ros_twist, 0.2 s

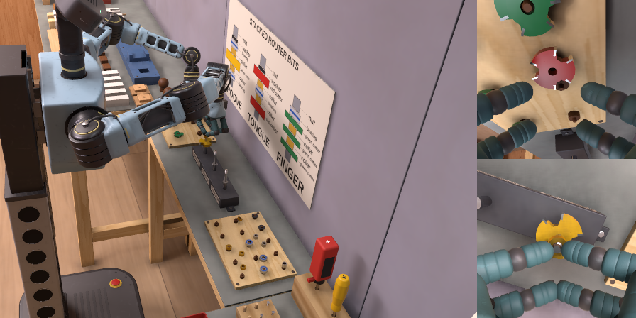R 473 78 97, -7 -11 -99, -35 93 -8, 5, tips 19 -10 109, 19 12 110, -19 6 107, -19 -6 107. L 473 315 42, -5 -38 -92, 97 -24 4, 35, tips 19 26 110, 19 -25 110, -19 -25 109, -19 25 109. Base. Camera 6 -1347 1044, 31 76 -57, 94 -32 9

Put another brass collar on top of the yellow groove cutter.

right_twist: {linear: {x: 0.002, y: -0.017, z: -0.022}, angular: {x: 0.00, y: 0.00, z: -1.10}}
right_gripper: {position: 0.000}
right_thumb: {thumb_x: 0.000, thumb_y: 0.000, thumb_z: 0.000}
right_index: {index_x: 0.000, index_y: 0.000, index_z: 0.000}
right_middle: {middle_x: 0.000, middle_y: 0.000, middle_z: 0.000}
right_ring: {ring_x: 0.000, ring_y: 0.000, ring_z: 0.000}
left_twist: {linear: {x: 0.000, y: 0.000, z: 0.000}, angular: {x: 0.00, y: 0.00, z: 0.00}}
left_gripper: {position: 0.035}
left_thumb: {thumb_x: 0.000, thumb_y: 0.000, thumb_z: 0.000}
left_index: {index_x: 0.000, index_y: 0.000, index_z: 0.000}
left_middle: {middle_x: 0.000, middle_y: 0.000, middle_z: 0.000}
left_ring: {ring_x: 0.000, ring_y: 0.000, ring_z: 0.000}
cmd_vel: {linear: {x: 0.000, y: 0.000}, angular: {z: 0.00}}
